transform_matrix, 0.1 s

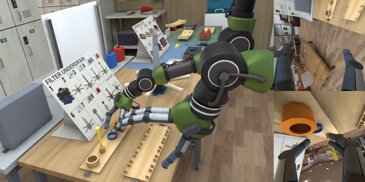R 571 -70 53, 35 64 -69, -78 61 16, 47, tips 0 -33 145, 12 31 147, -12 31 146. L 356 224 246, 83 1 -56, -56 0 -83, 126, tips 0 75 145, 12 -74 147, -12 -74 147. Base. Camera 257 630 590, 24 -86 -45, -97 -22 -10
right matrix: -0.517 -0.780 0.353 0.571 -0.478 0.605 0.636 -0.070 -0.710 0.160 -0.686 0.053; gripper: 0.047; thumb: 0.000 -0.033 0.145; index: 0.012 0.031 0.147; middle: -0.012 0.031 0.146
left matrix: 0.005 -0.559 0.829 0.356 -1.000 -0.001 0.006 0.224 -0.003 -0.829 -0.559 0.246; gripper: 0.126; thumb: 0.000 0.075 0.145; index: 0.012 -0.074 0.147; middle: -0.012 -0.074 0.147
base: 0.000 0.000 0.000

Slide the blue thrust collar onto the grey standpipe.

right matrix: -0.518 -0.779 0.353 0.572 -0.478 0.606 0.636 -0.070 -0.709 0.161 -0.687 0.035; index: 0.012 0.032 0.147; middle: -0.012 0.032 0.146
